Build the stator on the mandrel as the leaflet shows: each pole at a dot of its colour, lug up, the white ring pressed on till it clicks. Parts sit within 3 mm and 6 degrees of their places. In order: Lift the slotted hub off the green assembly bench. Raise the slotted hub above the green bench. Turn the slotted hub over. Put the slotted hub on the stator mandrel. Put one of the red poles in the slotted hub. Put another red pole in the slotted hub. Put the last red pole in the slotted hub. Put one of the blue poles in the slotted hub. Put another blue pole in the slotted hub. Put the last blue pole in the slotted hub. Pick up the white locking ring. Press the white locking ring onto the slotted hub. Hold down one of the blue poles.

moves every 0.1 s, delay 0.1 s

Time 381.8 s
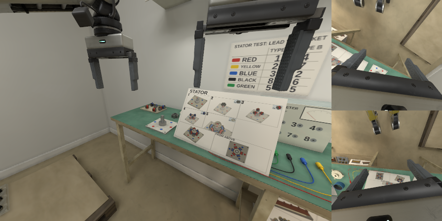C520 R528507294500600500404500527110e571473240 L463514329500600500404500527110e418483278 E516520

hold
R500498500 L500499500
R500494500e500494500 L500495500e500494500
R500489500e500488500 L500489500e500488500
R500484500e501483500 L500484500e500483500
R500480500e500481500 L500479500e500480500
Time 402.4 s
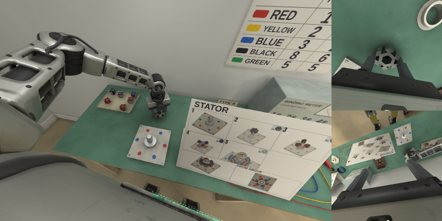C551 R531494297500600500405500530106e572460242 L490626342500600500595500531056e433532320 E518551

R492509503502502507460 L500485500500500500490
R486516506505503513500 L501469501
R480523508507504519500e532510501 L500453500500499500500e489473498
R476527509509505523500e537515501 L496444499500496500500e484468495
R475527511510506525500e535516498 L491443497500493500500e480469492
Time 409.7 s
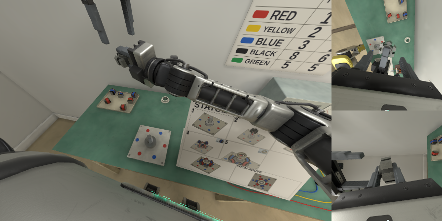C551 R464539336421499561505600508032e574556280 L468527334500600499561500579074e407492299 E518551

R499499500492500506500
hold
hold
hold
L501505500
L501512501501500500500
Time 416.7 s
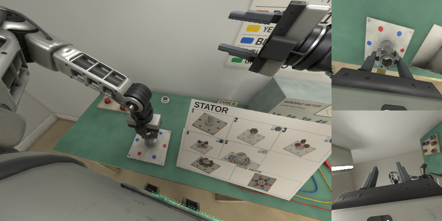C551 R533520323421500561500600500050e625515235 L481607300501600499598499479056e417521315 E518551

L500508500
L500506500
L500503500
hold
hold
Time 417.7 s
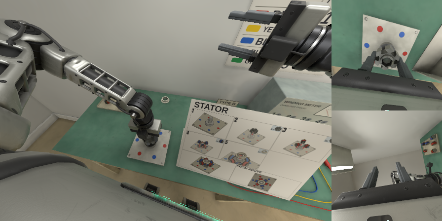C551 R533520323421500561500600500050e625515235 L481618300501600499598499479056e419527316 E518551

L500511500e498514499
L500506500e498508499
L500502500500500500512
hold
hold
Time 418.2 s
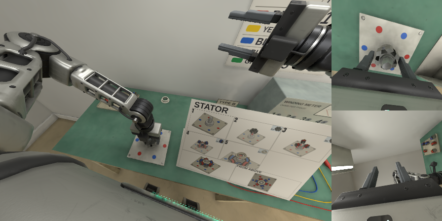C551 R533520323421500561500600500050e625515235 L481620300501600499598499479068e419531316 E518551

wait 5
L500501501
hold
L500501500
hold
hold
L500492500
L499481501
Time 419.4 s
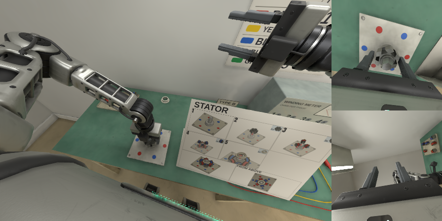C551 R533520323421500561500600500050e625515235 L481620300501600499598499479068e419530316 E518551

L495469508
L490463518500498500474
L482474533500497501500
L474490546500496501500
L470498551500495500500e478494485
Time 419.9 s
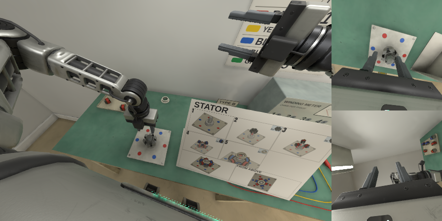C551 R533519323421500561500600500050e624515235 L475606312501600500598499482042e407523310 E518551

L470500552500495500500e483496488
L471500553500496501500
L470500553500496501500
L470500552501495501500
L470501551501495501500
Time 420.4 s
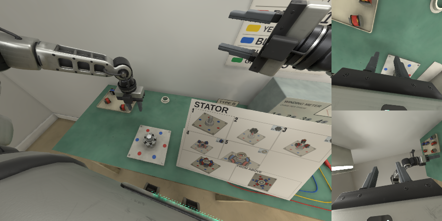C551 R533519323421500561500600500050e625515235 L458606340500600499600500491042e402522306 E518551

L471501551501495500500
L473504549501496500500
L480513537501497501500
L488522521
L495520509
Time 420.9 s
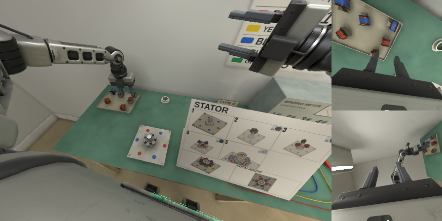C551 R533519323421500561500600500050e625515235 L445610364500600499600500499042e407527310 E518551

L499513503
L501508500
L500505500
L500502500
hold
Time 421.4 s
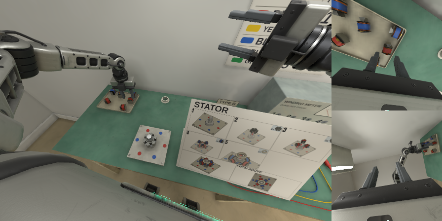C551 R533519323421500561500600500050e625515235 L444615365499600500600501499042e409529311 E518551

hold
L500505500500499499500e502500502
L500510500
L500516500
L500520500
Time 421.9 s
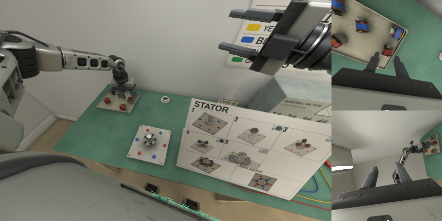C551 R533519323421500561500600500050e624515235 L444619365500600500600500500042e410530311 E518551

L500518500
L500513500
L500506500
L500502500
hold
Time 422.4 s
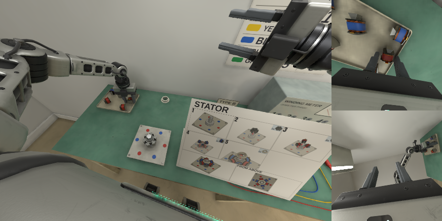C551 R533519323421500561500600500050e624515235 L444625365500600500600500500042e412533312 E518551

hold
L500500500500500500460
L500500500500500500460
L500500500500500500469
hold
L500496500
L500488500
L500475500
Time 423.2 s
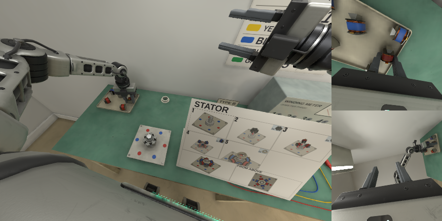C551 R533519323421500561500600500050e624515235 L444624365500600500600500500031e411532312 E518551

L501461500
L510457501500504500500
L525464502500511500500
L532477491499516500500e509487505
L530490469499517500500
